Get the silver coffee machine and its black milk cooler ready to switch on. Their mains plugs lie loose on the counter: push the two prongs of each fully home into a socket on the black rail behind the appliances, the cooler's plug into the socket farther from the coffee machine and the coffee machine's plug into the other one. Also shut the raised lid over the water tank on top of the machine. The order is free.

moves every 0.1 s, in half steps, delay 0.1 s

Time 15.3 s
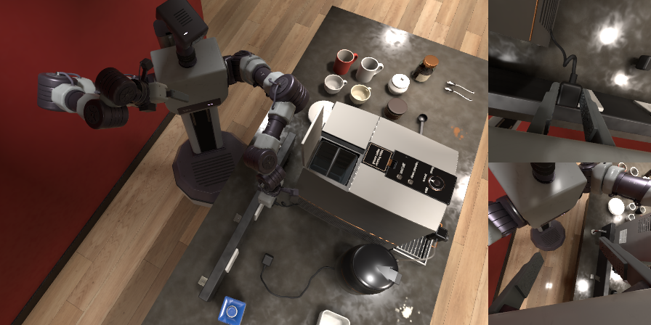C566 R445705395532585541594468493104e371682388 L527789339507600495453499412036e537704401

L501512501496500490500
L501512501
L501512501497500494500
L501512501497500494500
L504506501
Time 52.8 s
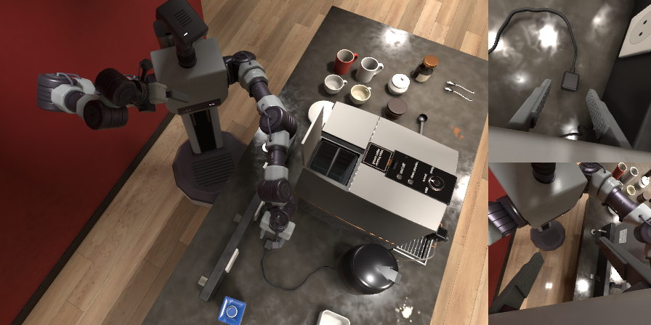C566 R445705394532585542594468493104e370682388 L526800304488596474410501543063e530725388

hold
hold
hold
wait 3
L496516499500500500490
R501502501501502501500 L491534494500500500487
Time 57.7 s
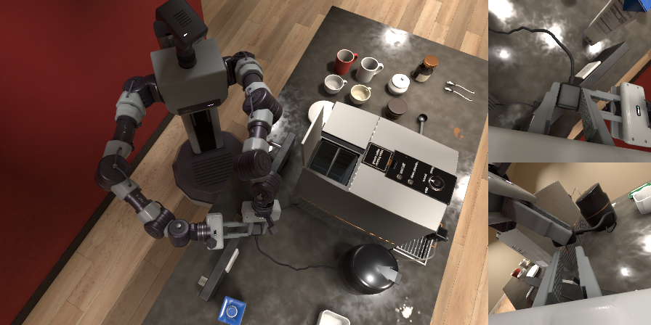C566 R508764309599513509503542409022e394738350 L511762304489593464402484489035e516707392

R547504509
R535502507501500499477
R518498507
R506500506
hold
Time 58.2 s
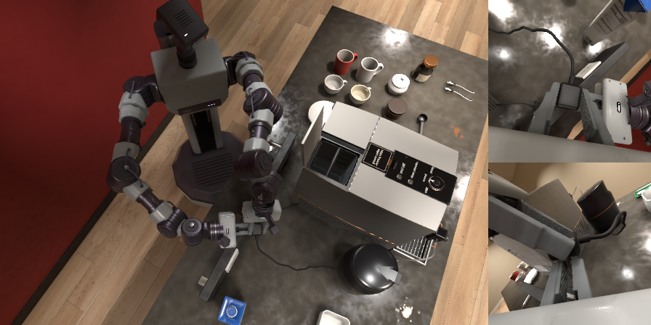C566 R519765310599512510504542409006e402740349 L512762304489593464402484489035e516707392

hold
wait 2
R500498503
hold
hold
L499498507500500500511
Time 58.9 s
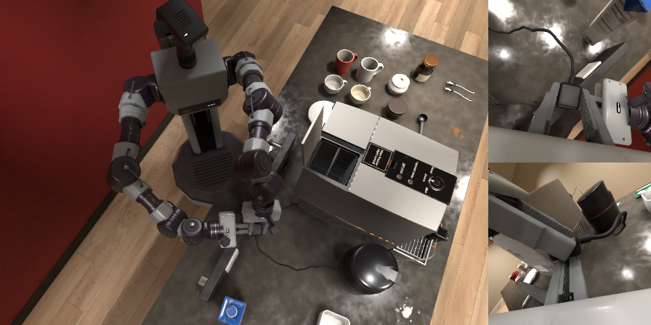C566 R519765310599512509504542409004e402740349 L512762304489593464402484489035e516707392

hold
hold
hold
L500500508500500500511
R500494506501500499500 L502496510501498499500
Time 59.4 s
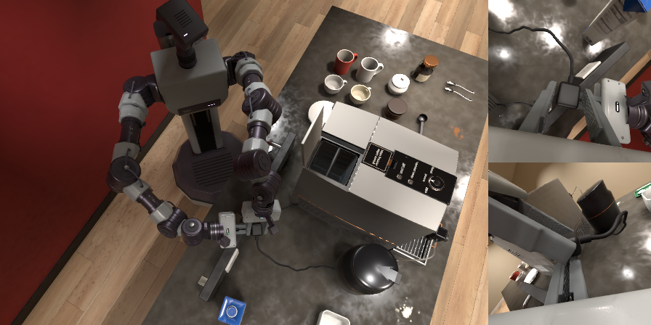C566 R519765310599512510504543410004e402740349 L511761304489593464402485489046e515707392

R499492507504498493500 L500486511504498496515
R499486510510494487500 L497476511504500493500
R497482509515492481500 L495472511503506494513
R497476511519488477500 L494478509500512497500
R500474514524488473500 L496486507497520503506
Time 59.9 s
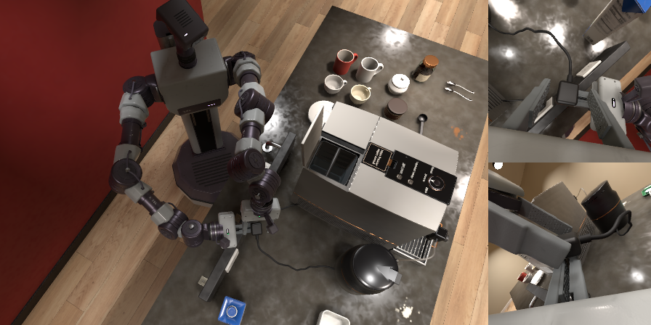C566 R519763311599505514509548413004e403745349 L511758305492594467401488489070e509706391

R500472514525486471500 L496490504494526506500
R497470514526486470500 L496490507493528510500
R495470514526486470500 L493490507492530514500
R495472514526486470500 L492490511492530517500
R495474511524488473500 L492490511493528516500
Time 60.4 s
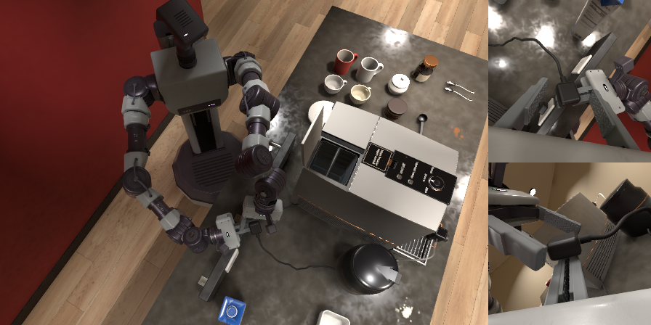C566 R518757313595479523531560427004e408762350 L510755305481592466402483510076e514704393

R496476510519490477500 L495490511495524514495
R494482509514492483500 L494494509496518513500
R493486507510494487500 L494496509496512510495
L492506506
L493512504499502501461
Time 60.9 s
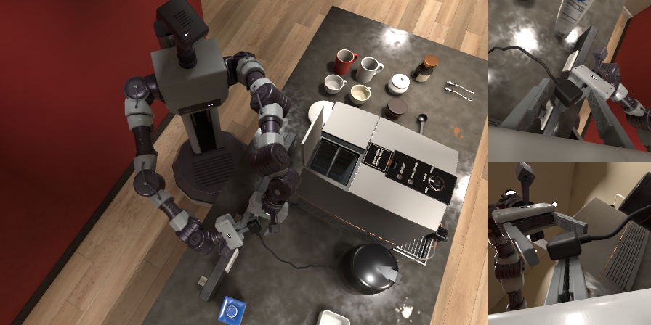C566 R517753314588461526546564439004e415773353 L509753306465588467408474528070e522705395

L492512503
hold
L497502506
hold
hold
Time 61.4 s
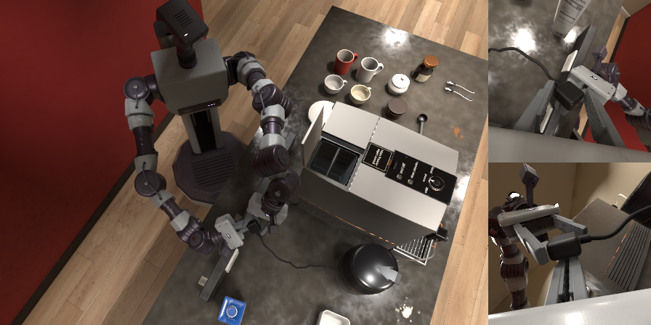C566 R517753314587459526548564440004e415774353 L508755305464587467408473529053e523705395

hold
hold
R499496504500500500516
hold
R500498506
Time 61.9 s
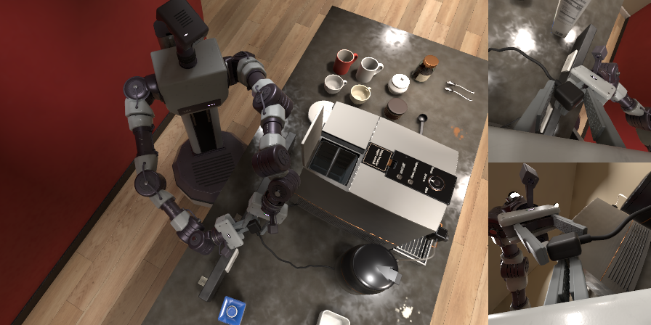C566 R517753315587459526548564440008e415774353 L508755305463587467408473529052e524705395

hold
hold
hold
R489502503
R472510498
R443516495499502501503 L497500492496498499500
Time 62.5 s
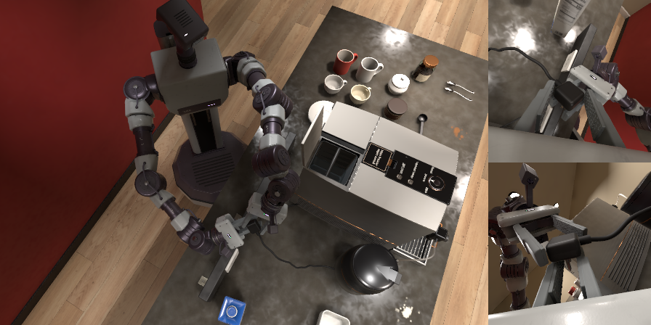C566 R517753315587459526548564440022e415774353 L508755305463587467408473529052e523705395

R418516496496502504500 L497506469489492497500
R403500509490504510510 L499520449487476504500e485542472
R400478528485506516500 L512536439496452518500e487560465
R406460545480510520508 L518552447509436537500e482574461
R410456552479510522500e363386509 L522564457518430545500
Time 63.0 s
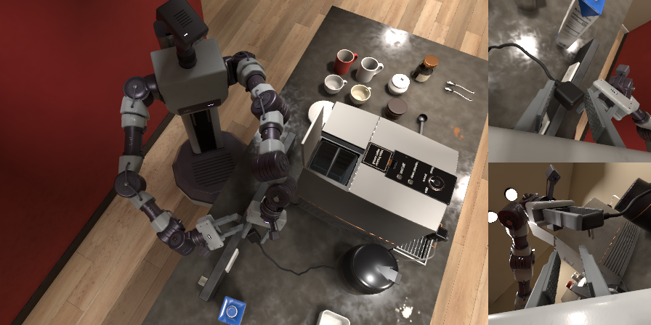C566 R499755315590465525542564436034e394769351 L508758296465584458406470517052e522711391

R416456549480510520509e384390522 L522574469523434551500
R426462542483508517500e407412527 L517582477526442556500
R443470533486506514504e430438529 L508590483526450556500
R461478526489502511500 L497594483523460556500e522590486
R478486517494502509500 L481596482518470551500e528588491
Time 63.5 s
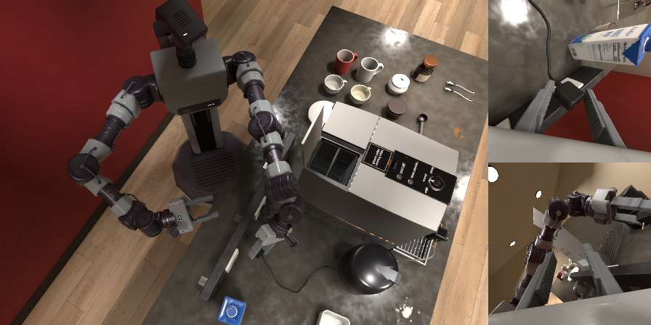C566 R480746324596482521528559424050e365745356 L512776287455576453432437464052e520730384

R490492510 L469594486513480546500e527588495
L455582487506486537500e510580496
L445564485502490527500e499566496
L443540484499490518500
L450522488500492511500
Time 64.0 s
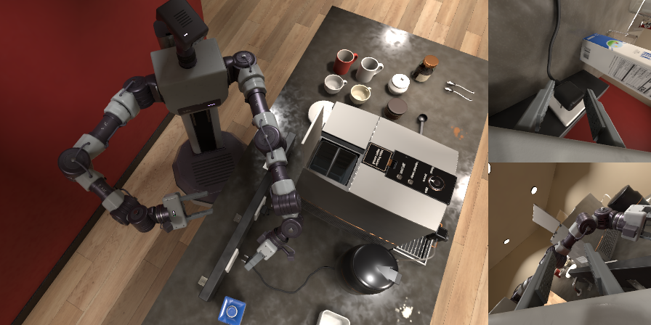C566 R477744326597486520525558422050e361742359 L505796282439563452462424447052e524748382

L469510495500492508500e482522496
L484502502e493512499
L497498506499498501500e504506501
L502498510e497506500
Le499504499
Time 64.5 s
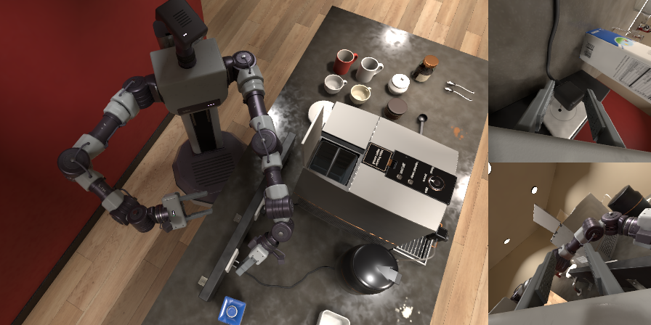C566 R477744326597486520525558422050e361742359 L497801278437559449471421445052e522752382

hold
hold
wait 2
R503498503 L499496510
L499494513
hold
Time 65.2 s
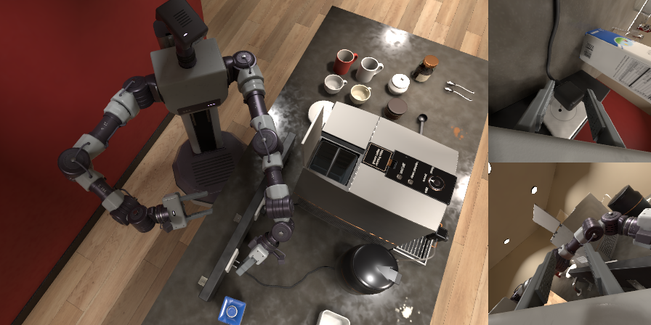C566 R477744326597486520525558422050e361742358 L497801279437559449471421445052e523752382

hold
hold
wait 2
L500498511
hold
L502498513
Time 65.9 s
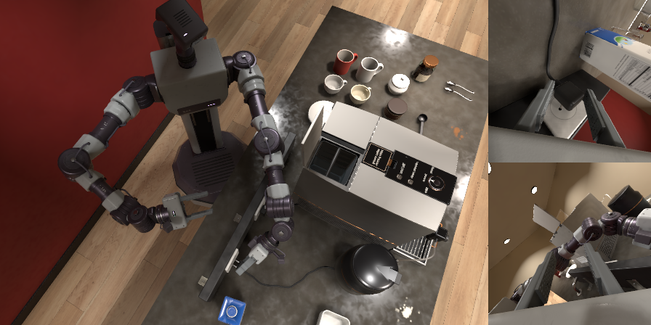C566 R477744326597486520525558422050e361742358 L497801279437559449471421446052e524751382

L499496513
L496496513
L493498513
L490498513
L490498513
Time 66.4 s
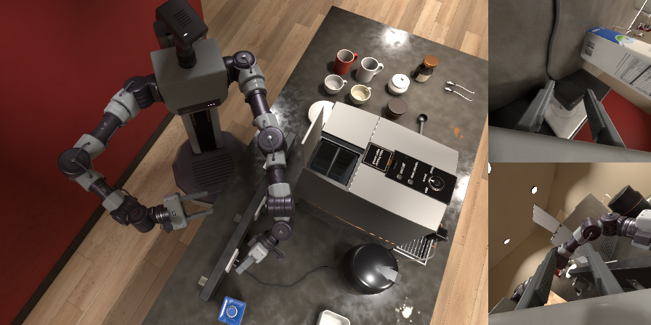C566 R477744326597486520525558422050e361742358 L497801280437559449471421445052e527750383

L492498514
L495498511
hold
hold
L493498513
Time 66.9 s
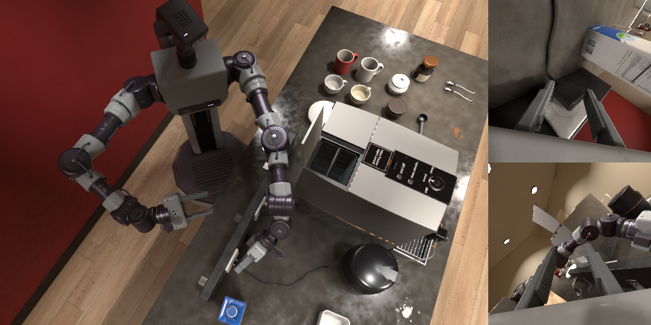C566 R477744326597486520525558422050e361742358 L496801280438559448471421446052e529750384

L488498516
L482498519501502501500
L476498522
L472498523503506503500
L475498523
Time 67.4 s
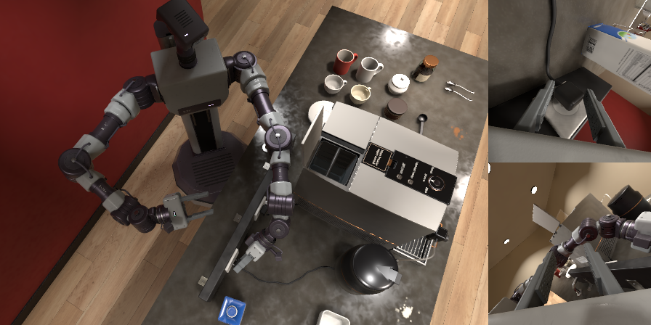C566 R477744326597486520525558422050e361741358 L495801281438559448471421445052e532750385

L471498524
L469498526501508504500
R497496506 L466498526
L465498527
L465498527503508503500
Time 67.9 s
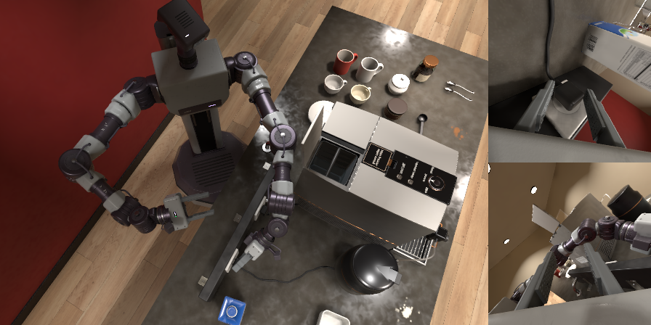C566 R478744325597486520525558422050e361741358 L494801281438558447472421446052e535750386

hold
L466498526
hold
hold
L485498516503504503510
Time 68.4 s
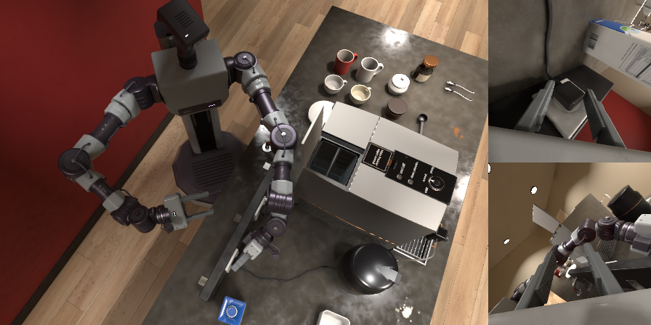C566 R477744326597486520525558422050e361741359 L493801282438558447472421446052e536750386

L495498511501502501514
L496498510
L502500507500500500500
R503500500
R504500501 L503506508
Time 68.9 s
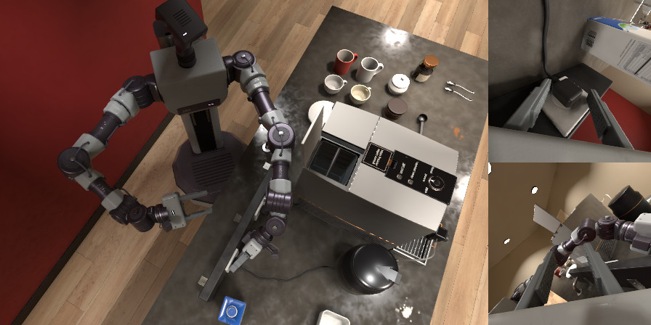C566 R476744326597486520525558422050e361742359 L492800282438558447471421446066e535750386

R503498503 L507492510504500499500
L513474513508500497504
R499498504 L519456521511500494500
L524448527515500493507
L532440531518500490500
